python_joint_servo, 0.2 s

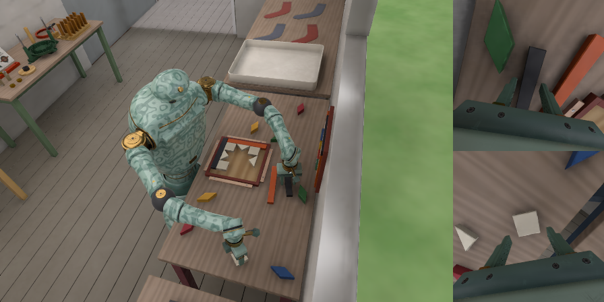R joints 99 27 -86 45 120 -108 -13, 678 -302 58, 0 -1 -100, 90 -43 1, 72. L joints 101 14 -99 52 123 -97 13, 657 141 23, 0 1 -100, -81 -59 0, 47. Torso joints 219. Base. Camera 1051 -672 1242, -46 49 -74, 79 61 -9
right.servo_j([1.735, 0.477, -1.508, 0.786, 2.092, -1.878, -0.223])
right.gripper.move(0.072)
left.servo_j([1.757, 0.248, -1.724, 0.906, 2.144, -1.694, 0.235])
left.gripper.move(0.047)
torso.move(0.219)
base.move(0.000, 0.000, 0.000)

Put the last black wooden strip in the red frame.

left.servo_j([1.756, 0.251, -1.719, 0.904, 2.146, -1.690, 0.227])
left.gripper.move(0.019)
